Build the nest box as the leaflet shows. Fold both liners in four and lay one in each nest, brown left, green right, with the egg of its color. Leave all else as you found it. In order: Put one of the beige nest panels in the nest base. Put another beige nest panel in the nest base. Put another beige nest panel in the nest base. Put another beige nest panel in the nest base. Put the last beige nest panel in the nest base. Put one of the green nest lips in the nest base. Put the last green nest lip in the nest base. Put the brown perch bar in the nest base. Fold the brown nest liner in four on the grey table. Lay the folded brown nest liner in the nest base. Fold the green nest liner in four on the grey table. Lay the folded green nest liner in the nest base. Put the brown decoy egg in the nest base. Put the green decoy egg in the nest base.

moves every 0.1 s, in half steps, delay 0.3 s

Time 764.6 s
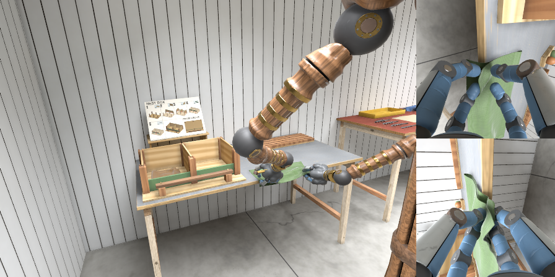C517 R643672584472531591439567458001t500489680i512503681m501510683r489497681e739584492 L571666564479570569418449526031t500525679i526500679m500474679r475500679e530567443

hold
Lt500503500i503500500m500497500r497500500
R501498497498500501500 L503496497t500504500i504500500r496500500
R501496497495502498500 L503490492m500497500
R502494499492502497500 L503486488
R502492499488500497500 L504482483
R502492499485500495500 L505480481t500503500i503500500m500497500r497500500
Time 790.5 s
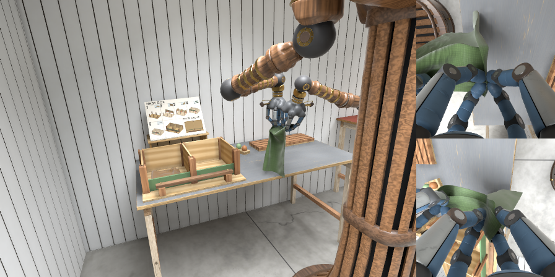C517 R608592577488591539451529418001t500489680i512503681m501510683r489496681e714563567 L601595605500600500412500547006t500514674i513501673m500489672r487503673e525530534

R488436497e476408562 L488434497
R490436496e480402556 L490434496
R492434497e484398550 L491434495e487448510
R494434496e486394545 L494434496e484434513
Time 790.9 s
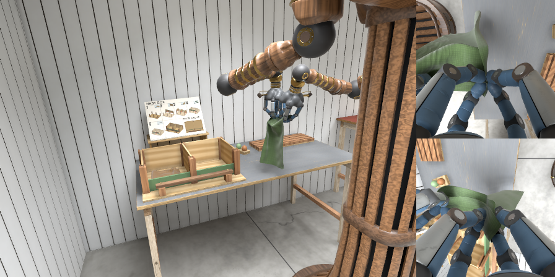C517 R605579577488591540451529418001t500489680i512503681m501510683r489496681e707546581 L597581605500600500412500547006t500514674i513501673m500489672r487503673e521523534

R497436497e491392541 L495434498e492444512
R499434498e494388533 L498432496e494446511
R499434498e498384527 L498432496e491428510
R498434496e500382520 L498432496e493434509
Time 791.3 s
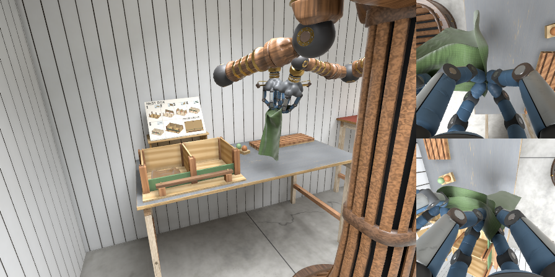C517 R603565577488591540451530418001t500489680i512503681m501510683r489496681e703523593 L595567604500600500412500547006t500514674i513501673m500489672r487503673e518512536

R500434496e501380513 L498432496e499446509
R498436496e504382505 L501434497e498432505
R499438498e504406500 L499436498e500432506
R499442498e506438498 L499440498e500452504
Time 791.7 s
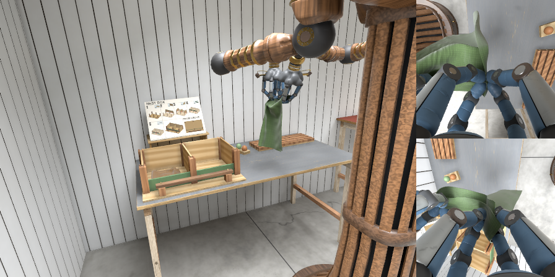C517 R603550577488591540451529418001t500489680i512503681m501510683r489496681e701497599 L595552604500600500412500547006t500514674i513501673m500489672r487503673e516498538

R501450497e505452496 L500448496
R501462497e507450495 L501460497
R501476497e507458495 L499472498
R499486498e506478498 L501484497
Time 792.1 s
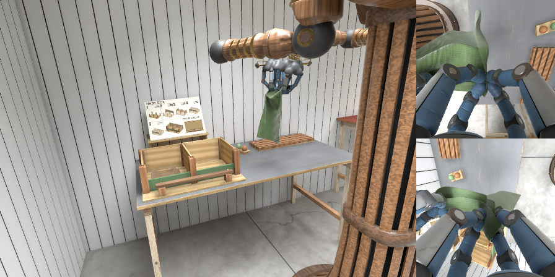C517 R602538576488591539451529418001t500489680i512503681m501510683r489496681e701476599 L594539604500600500412500547006t500514674i513501673m500489672r487503673e515485538

L501492497
R501496497
hold
L501498497
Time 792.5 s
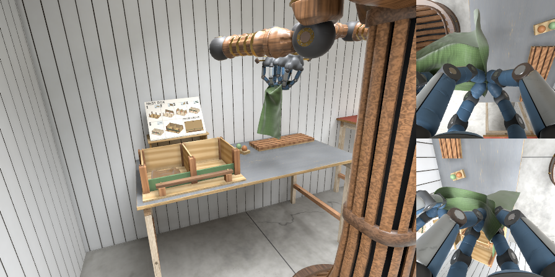C517 R602533576488591539451529418001t500489680i512503681m501510683r489496681e701467598 L594534604500600500412500547006t500514674i513501673m500489672r487503673e515481538

hold
hold
hold
hold
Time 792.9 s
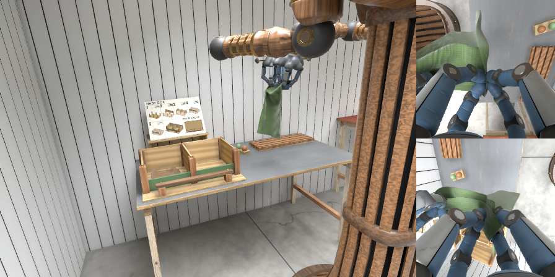C517 R602533576488591539451529418001t500489680i512503681m501510683r489496681e701467598 L594534604500600500412500547006t500514674i513501673m500489672r487503673e515481538

hold
hold
hold
hold
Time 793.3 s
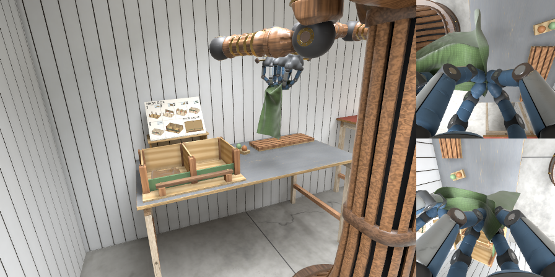C517 R602533576488591539451529418001t500489680i512503681m501510683r489496681e701467598 L594534604500600500412500547006t500514674i513501673m500489672r487503673e515481538

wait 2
B503505500
B508513500
B513521500
B517529500
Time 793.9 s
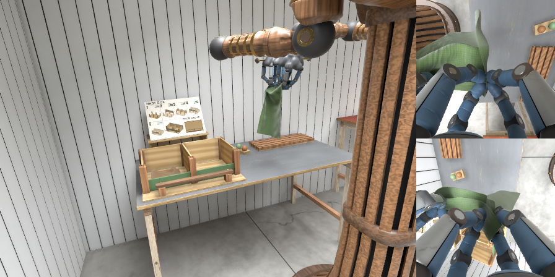C517 R602533576488591539451529418001t500489680i512503681m501510683r489496681e701467598 L594534604500600500412500547006t500514674i513501673m500489672r487503673e515481538

B522537501
B526543501
B529548501
B531552501
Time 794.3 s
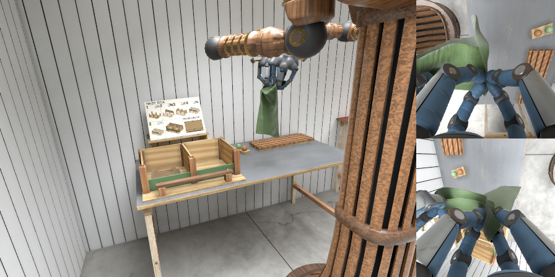C517 R594533579488591539451529418001t500489680i512503681m501510683r489496681e691467600 L586533606500600500412500547006t500514674i513501673m500489672r487503673e506481540

B533555501
B535557501
B536558501
B535557501
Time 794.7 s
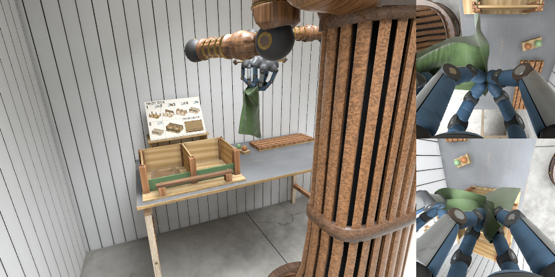C517 R569533584488591539451529418001t500489680i512503681m501510683r489496681e668467606 L561534612500600500412500547006t500514674i513501673m500489672r487503673e482481546

B533556501
R503498497 B532553501
B530549500
B527543500
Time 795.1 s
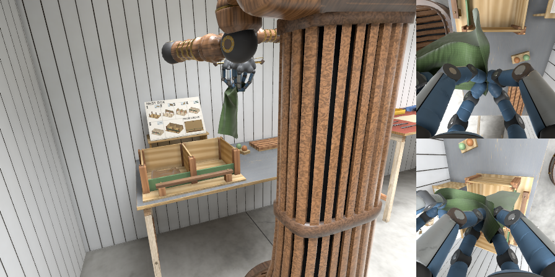C517 R539533591488591539452529417001t500489680i512503681m501510683r489496681e638467613 L531534618500600500412500547006t500514674i513501673m500489672r487503673e453481552

B522538501
B518531501
B514523500
B510515500
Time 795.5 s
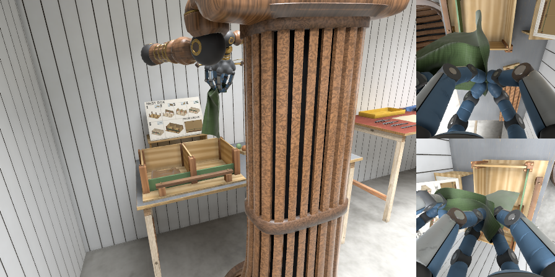C517 R511533597488591539452529417001t500489680i512503681m501510683r489496681e609467620 L503534624500600500411500547006t500514674i513501673m500489672r487503673e424481559

hold
hold
hold
hold
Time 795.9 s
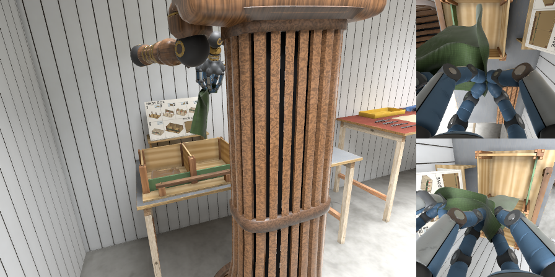C517 R501533599488591539452529417001t500489680i512503681m501510683r489496681e601467622 L493534627500600500411500546006t500514674i513501673m500489672r487503673e416481560

hold
hold
hold
hold
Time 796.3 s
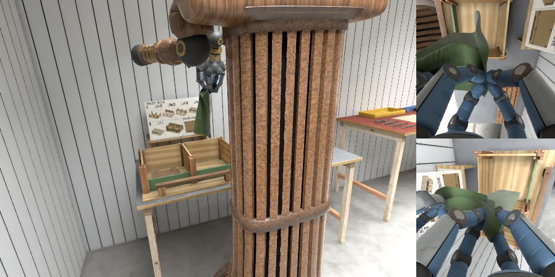C517 R503532599488591539452529417001t500489680i512503681m501510683r489496681e601467622 L495533626500600500412500547006t500514674i513501673m500489672r487503673e416481560

hold
hold
hold
hold
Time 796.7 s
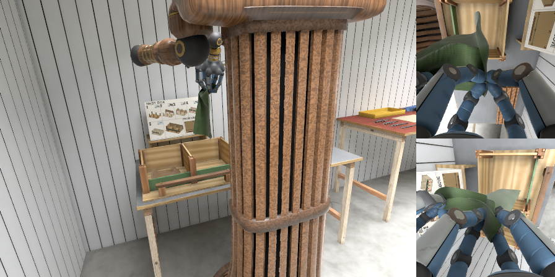C517 R501533600488591539452529417001t500489680i512503681m501510683r489496681e601467622 L493534627500600500411500546006t500514674i513501673m500489672r487503673e415481560

hold
hold
hold
hold
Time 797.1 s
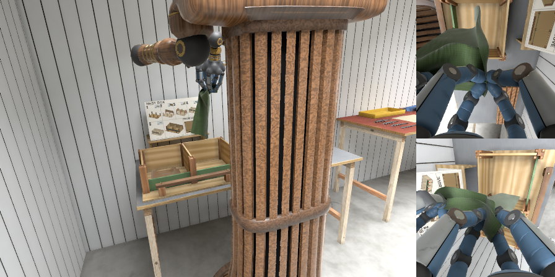C517 R502533599488591539452529417001t500489680i512503681m501510683r489496681e601467622 L494533627500600500411500546006t500514674i513501673m500489672r487503673e415481560

hold
hold
hold
hold
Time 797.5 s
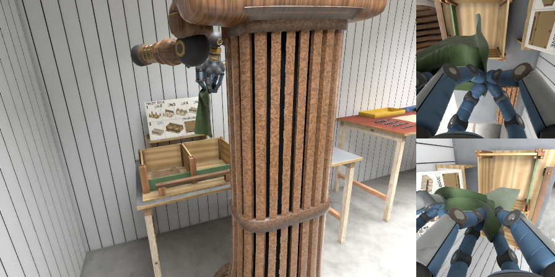C517 R502533600488591539452529417001t500489680i512503681m501510683r489496681e601467622 L494534627500600500411500546006t500514674i513501673m500489672r487503673e415481560

hold
hold
hold
hold
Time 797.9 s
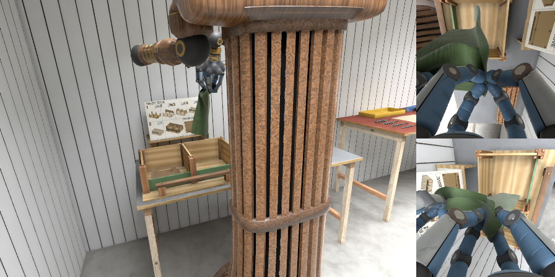C517 R502533599488591539452529417001t500489680i512503681m501510683r489496681e601467622 L494534627500600500411500546006t500514674i513501673m500489672r487503673e415481560

hold
hold
hold
hold
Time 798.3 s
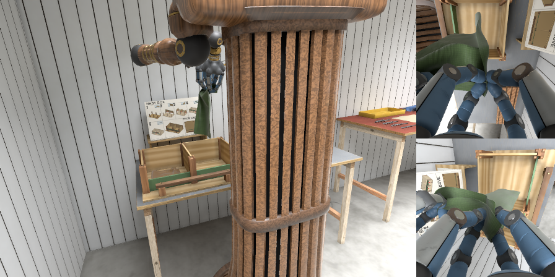C517 R502533599488591539452529417001t500489680i512503681m501510683r489496681e601467622 L494534627500600500411500546006t500514674i513501673m500489672r487503673e415481560

hold
hold
hold
hold
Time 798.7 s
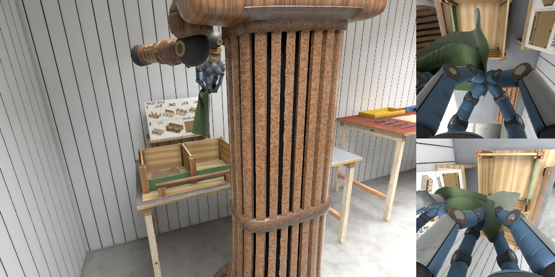C517 R502533599488591539452529417001t500489680i512503681m501510683r489496681e601467622 L494534627500600500411500546006t500514674i513501673m500489672r487503673e415481560

hold
hold
hold
hold
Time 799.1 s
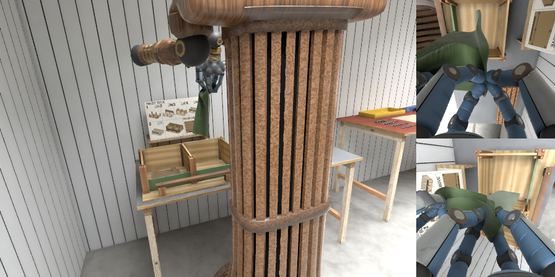C517 R502533599488591539452529417001t500489680i512503681m501510683r489496681e601467622 L494534627500600500411500546006t500514674i513501673m500489672r487503673e415481560

hold
hold
hold
hold
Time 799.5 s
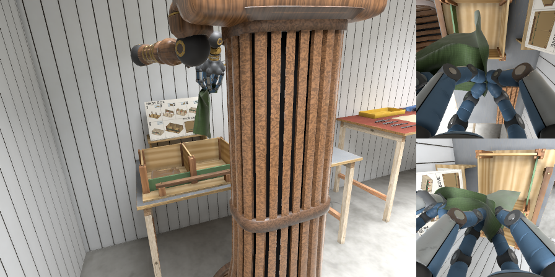C517 R502533599488591539452529417001t500489680i512503681m501510683r489496681e601467622 L494534627500600500411500546006t500514674i513501673m500489672r487503673e415481560

hold
R501500497 L501500497
R504502498 L504502498
R506506500 L506504500
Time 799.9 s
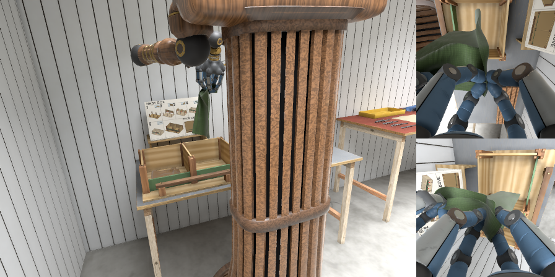C517 R502533599488591539452529417001t500489680i512503681m501510683r489496681e601467622 L494534627500600500411500546006t500514674i513501673m500489672r487503673e415481560

R509510501 L511508500
R512516502 L516516502
R517524504 L521524504
R522532506 L525530507
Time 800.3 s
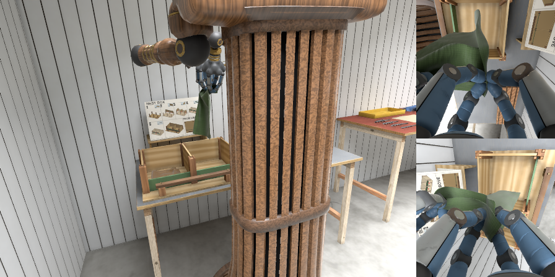C517 R502534600488591539452529417001t500489680i512503681m501510683r489496681e601467622 L494534627500600500411500546006t500514674i513501673m500489672r487503673e416482561

R525536507 L528532510
R526540506 L533536510
R527540508 L534538508e527518519
R527542508500502500500 L532538508e524516516
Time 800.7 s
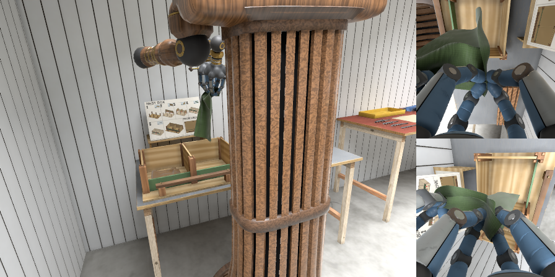C517 R505539601488591539452529417001t500489680i512503681m501510683r489496681e605471622 L498539628500600500411500546006t500514674i513501673m500489672r487503673e419485563

R526542506 L532536508
R525540507e534524499 L529538507502502499500
R523538508e534520499 L527536508
R521540504e530522498 L525538507
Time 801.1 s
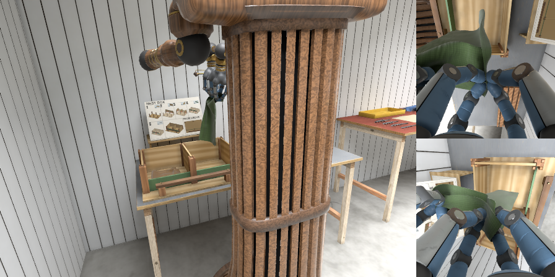C517 R511548603488591539451529418001t500489680i512503681m501510683r489496681e611476623 L505548631500600500411500546006t500514674i513501673m500489672r487503673e424488567

R519538503 L524536505
R517536504 L519534503
R512534503 L516532502e516514506
R512536502 L516534502
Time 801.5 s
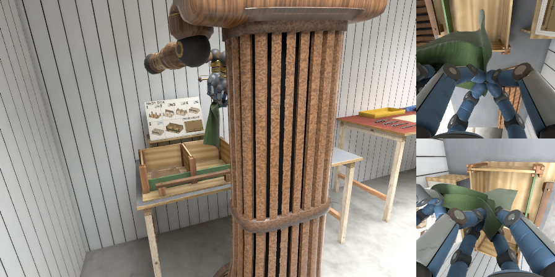C517 R516558605488591539451529418001t500489680i512503681m501510683r489496681e617481622 L511557633500600500412500547006t500514674i513501673m500489672r487503673e429493570

R512536502 L514534503
R512536502 L513534501
R512534502 L513534501
R511534500 L513534501
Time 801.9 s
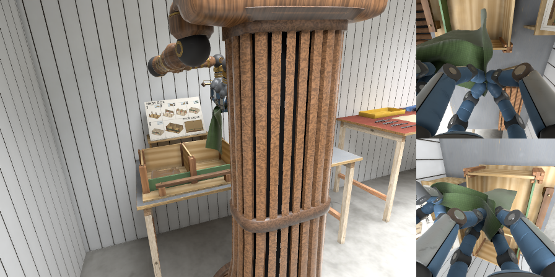C517 R519566607488591539451529418001t500489680i512503681m501510683r489496681e621486622 L515565635500600500412500547006t500514674i513501673m500489672r487503673e433497571

R511532500 L513532501
R511532500 L512530502e518512507
R509530501 L509530501
R506528500 L508526499
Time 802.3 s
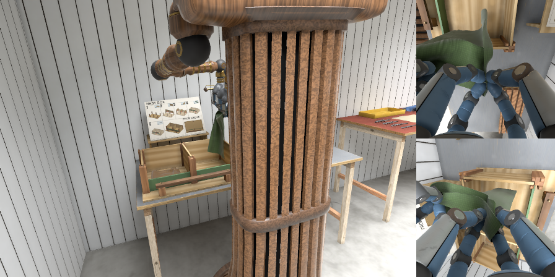C517 R522574608488591539451529418001t500489680i512503681m501510683r489496681e624491621 L519573636500600500412500547006t500514674i513501673m500489672r487503673e436502572

R504524498 L506524500i470499477
R503522497 L504522498
R501520497 L501522497
R501520497 L501520497
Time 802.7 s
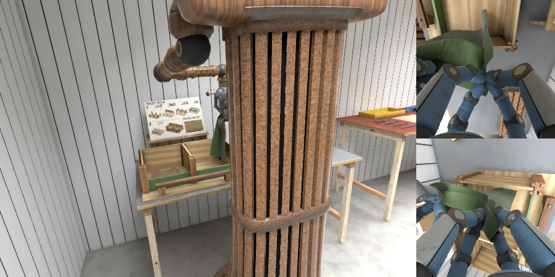C517 R524581609488591539451529418001t500489680i512503681m501510683r489496681e626495620 L521580636500600500412500547005t500513674i513501673m500489672r490505672e438505573

R501518497 L499518498
R499514498 L499514498
R499512498 L501512497
R500510496 L500510496
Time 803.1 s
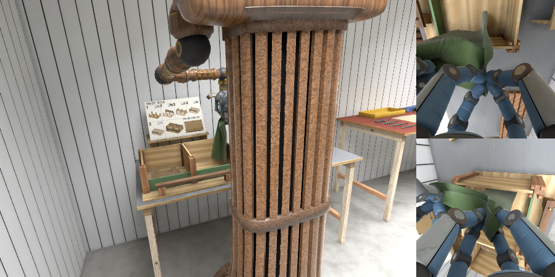C517 R525586609488591539451529418001t500489680i512503681m501510683r489496681e626498620 L522585637500600500412500547006t500513674i513501673m500488672r490504672e439508573

R500506496 L498506496
hold
hold
hold
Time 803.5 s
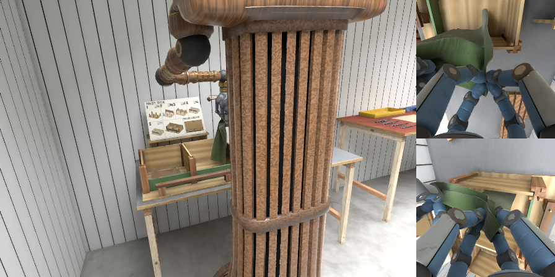C517 R525590609488591539451529418001t500489680i512503681m501510683r489496681e626500619 L522588637500600500412500547006t500513674i513501673m500488672r490504672e440510573

hold
hold
R498500496
hold
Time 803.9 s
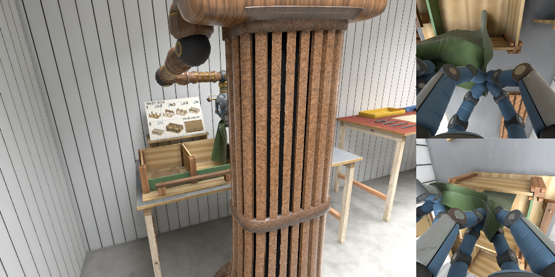C517 R525590609488591539451529418001t500489680i512503681m501510683r489496681e626500619 L522588637500600500412500547006t500513674i513501673m500488672r490504672e440510572

hold
hold
hold
hold
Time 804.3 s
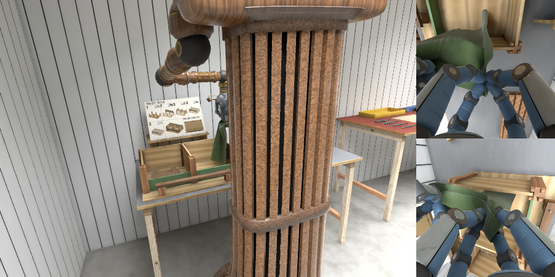C517 R525590609488591539451529418001t500489680i512503681m501510683r489496681e626500619 L522588637500600500412500547006t500513674i513501673m500488672r490504672e440510572

R496498495 L498498496
hold
hold
hold
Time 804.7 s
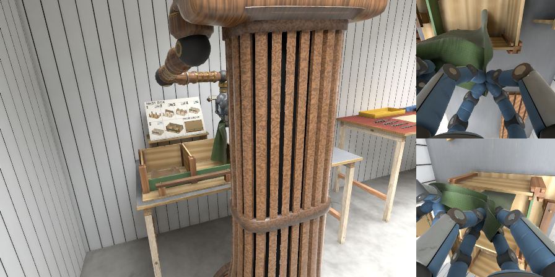C517 R525590609488591539451529418001t500489680i512503681m501510683r489496681e626500619 L522588637500600500412500547006t500513674i513501673m500488672r490504672e440510572

L498498496
hold
hold
hold
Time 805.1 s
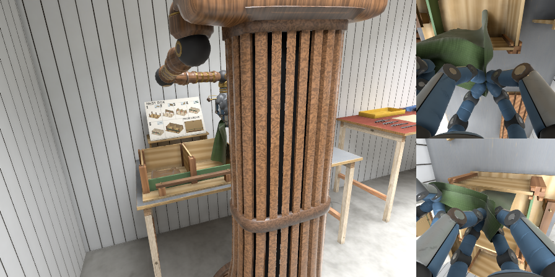C517 R525590609488591539451529418001t500489680i512503681m501510683r489496681e626501619 L522588637500600500412500547006t500513674i513501673m500488672r490504672e440510572

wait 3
L498500496
R498500496
R500502494 L498502494
R499506492 L499504492
R498508490 L498508490
R496508491 L496508491
R493508490 L492508491e497500499
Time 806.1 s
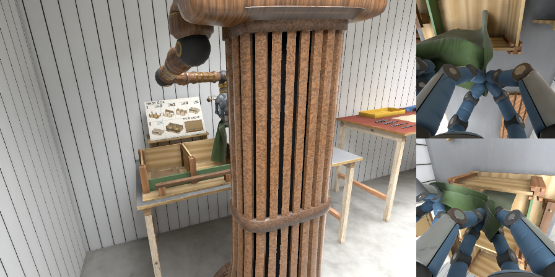C517 R525590608488591539451529418001t500489680i512503681m501510683r489496681e626501619 L522589637500600500412500547006t500513674i513501673m500488672r490504672e439510572

R489508489 L487508490
R485508489 L483508490
R480508489 L478508490
R476508490 L474508489
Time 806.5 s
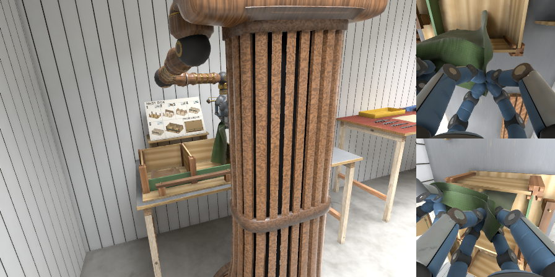C517 R524592607488591539451529418001t500489680i512503681m501510683r489496681e624503619 L521591635500600500412500547006t500513674i513501673m500488672r490504672e438511571

R475508491 L474506489
R475506491 L472506490
R474506489e474504505 L472506490
R474508489 L474506489498500501500
